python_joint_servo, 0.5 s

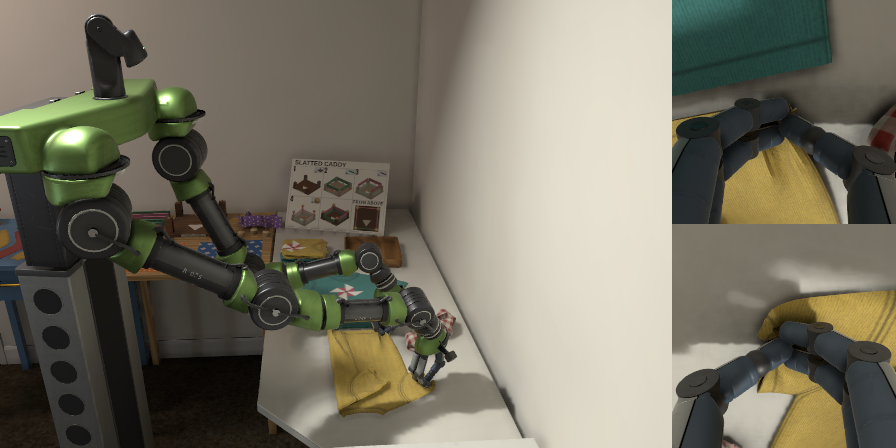R joints -22 49 34 13 -49 157, 718 52 15, -6 -5 -100, -77 -63 8, 0, tips 0 -3 140, 12 6 144, -12 6 144. L joints 7 17 88 10 -70 162, 615 270 14, -8 2 -100, 98 -18 -8, 0, tips 0 5 140, 12 -5 143, -12 -6 143. Torso joints 581. Base. Camera 594 -1108 914, -8 92 -38, 100 9 0
right.servo_j([-0.381, 0.851, 0.594, 0.230, -0.860, 2.744])
right.gripper.move(0.000)
right.move_thumb(0.000, -0.003, 0.140)
right.move_index(0.012, 0.006, 0.144)
right.move_middle(-0.012, 0.006, 0.144)
left.servo_j([0.120, 0.291, 1.532, 0.180, -1.228, 2.833])
left.gripper.move(0.000)
left.move_thumb(0.000, 0.005, 0.140)
left.move_index(0.012, -0.005, 0.143)
left.move_middle(-0.012, -0.006, 0.143)
torso.move(0.581)
base.move(0.000, 0.000, 0.000)

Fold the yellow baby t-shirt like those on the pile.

right.servo_j([-0.379, 0.828, 0.637, 0.226, -0.883, 2.750])
right.move_thumb(0.000, 0.013, 0.131)
right.move_index(0.012, -0.009, 0.137)
right.move_middle(-0.012, -0.010, 0.136)
left.servo_j([0.121, 0.283, 1.536, 0.181, -1.229, 2.833])
left.move_thumb(0.000, -0.012, 0.131)
left.move_index(0.012, 0.009, 0.137)
left.move_middle(-0.012, 0.009, 0.137)
